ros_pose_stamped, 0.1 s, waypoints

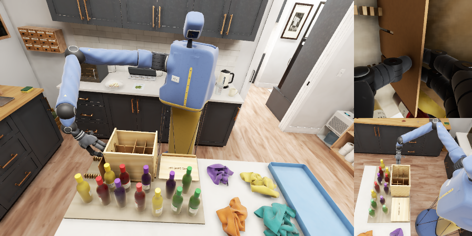R 734 -302 171, -20 55 -81, -27 76 58, 2, tips 0 -13 176, 15 12 178, -15 11 178. Base. Camera 1250 305 1016, -77 -22 -59, -34 94 9
pose: {position: {x: 0.7343, y: -0.3018, z: 0.1709}, orientation: {x: 0.161, y: -0.938, z: -0.303, w: 0.052}}
gripper: {position: 0.0025}
thumb: {thumb_x: 0.0000, thumb_y: -0.0134, thumb_z: 0.1758}
index: {index_x: 0.0152, index_y: 0.0116, index_z: 0.1776}
middle: {middle_x: -0.0152, middle_y: 0.0115, middle_z: 0.1778}
base: {forward: 0.0000, left: 0.0000, turn_left: 0.000}

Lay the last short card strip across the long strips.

pose: {position: {x: 0.7345, y: -0.3015, z: 0.1726}, orientation: {x: 0.165, y: -0.937, z: -0.304, w: 0.053}}
gripper: {position: 0.0000}
thumb: {thumb_x: 0.0000, thumb_y: -0.0023, thumb_z: 0.1713}
index: {index_x: 0.0152, index_y: 0.0035, index_z: 0.1746}
middle: {middle_x: -0.0152, middle_y: 0.0034, middle_z: 0.1743}
base: {forward: -0.0002, left: 0.0006, turn_left: 0.000}
